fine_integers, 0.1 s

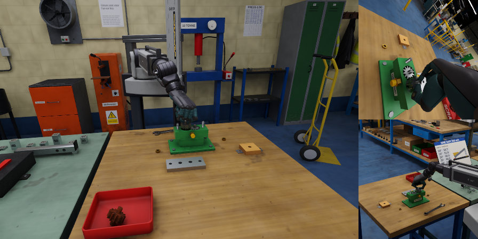R 587 322 100, 14 -10 -98, 54 84 -1, 0, tips 18 37 104, 19 59 103, 7 33 70, -8 29 65, -17 31 57. Base. Camera 1295 414 394, -92 -15 -36, -15 99 -2
58709,32193,10013,8330,28576,-855,0,1765,3690,10359,1883,5894,10348,682,3276,7004,-821,2858,6488,-1686,3119,5657,0,0,0

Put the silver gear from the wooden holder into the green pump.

58689,32190,10082,8406,28655,-987,0,1842,4292,10049,1955,5400,10051,677,3242,7064,-816,2842,6430,-1625,3116,5705,1,-6,0
